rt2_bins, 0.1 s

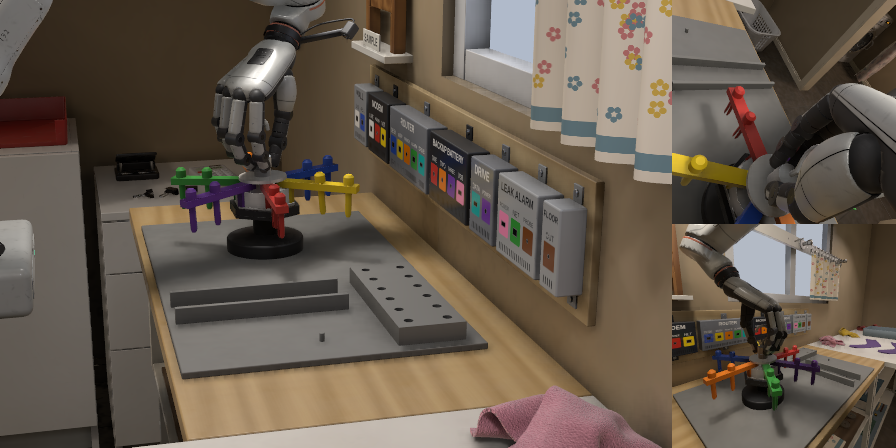R 575 32 168, 1 -2 -100, -74 -67 0, 18, tips 21 50 176, 30 86 178, 5 91 178, -18 83 172, -39 86 155. Base. Camera 243 -1760 583, 23 93 -28, 97 -24 0

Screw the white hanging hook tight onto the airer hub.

0 127 127 128 128 127 99 250 128 128 128 128 128 128 128 128 128 128 128 128 128 128 128 128 128 128
